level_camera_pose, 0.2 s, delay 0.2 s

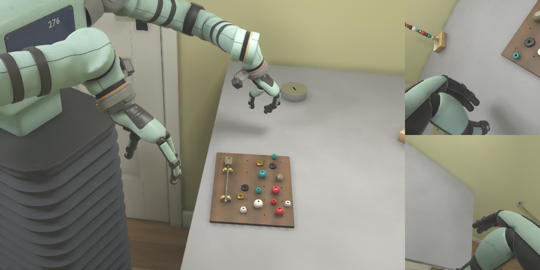R -81 566 681, 0 100 0, 84 0 -55, 81, tips 13 -10 103, 18 89 104, 3 90 105. L 157 781 1178, -23 94 25, -97 -25 5, 26, tips 13 -19 104, 18 -58 105, 3 -58 105. Base. Camera 875, 0 60 80, 100 0 0
R480642420500600500584500445081t500500500i500500500m500500500 L539695545477594525403475505026t500500500i500500500m500500500 B500500500

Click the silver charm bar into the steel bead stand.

L527691523468589534407464507026t500499500m500501500
